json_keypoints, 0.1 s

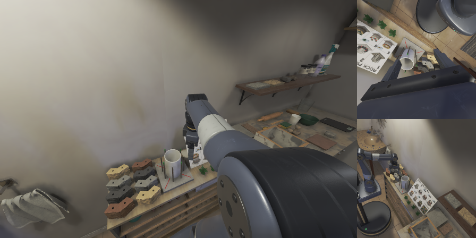R 347 -96 421, 0 -1 -100, -77 63 -1, 89. Base. Camera 21 117 829, 77 -34 -54, -40 -92 0
{"arm": {"points": [347.2, -95.4, 541.4, 389.4, -131.0, 421.7, 305.0, -62.0, 421.1]}, "base": [0.0, 0.0, 0.000]}

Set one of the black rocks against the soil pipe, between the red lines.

{"arm": {"points": [363.5, -47.8, 497.2, 413.1, -71.6, 377.5, 315.0, -24.2, 377.0]}, "base": [0.0, -0.1, 0.000]}
